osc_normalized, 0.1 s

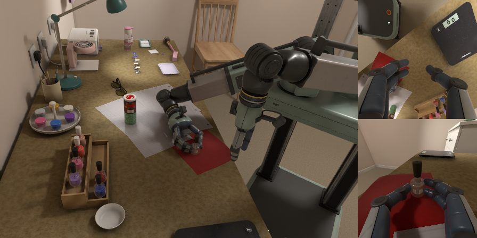R 441 -379 22, 46 86 -23, 89 -46 3, 22, tips 0 -19 145, 12 21 146, -12 20 145. L 557 -200 192, 0 0 -100, 99 12 0, 34, tips 0 26 146, 12 -25 147, -12 -25 147. Camera 1099 -67 656, -70 -41 -58, -55 83 8

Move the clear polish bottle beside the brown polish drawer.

[0.000, 0.000, 0.000, 0.000, 0.000, 0.000, 0.87, 0.000, -0.064, 0.030, 0.000, 0.052, 0.018, 0.000, 0.045, 0.016, 0.000, 0.000, 0.000, 0.000, 0.000, 0.000, 0.46, 0.000, 0.000, 0.000, 0.000, 0.000, 0.000, 0.000, 0.000, 0.000]
